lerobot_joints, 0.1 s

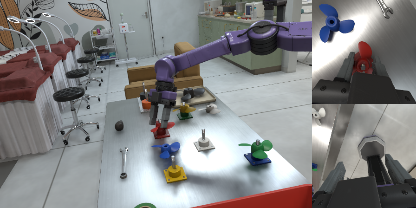R joints 142 0 67 78 113 104 -148, 417 77 1188, 0 0 -100, 0 -100 0, 94. L joints 95 8 -57 38 56 -73 87, 612 584 913, -5 42 -91, 99 12 0, 43. Torso joints 758. Camera -35 1147 1337, 70 -61 -37, -69 -72 -12
{"right_j1.pos": 142.0, "right_j2.pos": -0.1, "right_j3.pos": 67.2, "right_j4.pos": 77.7, "right_j5.pos": 112.7, "right_j6.pos": 104.0, "right_j7.pos": -148.0, "right_grip.pos": 100, "left_j1.pos": 94.6, "left_j2.pos": 7.7, "left_j3.pos": -56.6, "left_j4.pos": 37.5, "left_j5.pos": 55.9, "left_j6.pos": -73.0, "left_j7.pos": 87.0, "left_grip.pos": 46, "t1.pos": 758.2}

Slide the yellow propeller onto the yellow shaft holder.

{"right_j1.pos": 142.0, "right_j2.pos": 0.0, "right_j3.pos": 67.2, "right_j4.pos": 77.8, "right_j5.pos": 112.7, "right_j6.pos": 104.0, "right_j7.pos": -148.0, "right_grip.pos": 100, "left_j1.pos": 97.9, "left_j2.pos": 6.4, "left_j3.pos": -56.9, "left_j4.pos": 40.3, "left_j5.pos": 55.5, "left_j6.pos": -74.0, "left_j7.pos": 85.5, "left_grip.pos": 46, "t1.pos": 758.3}
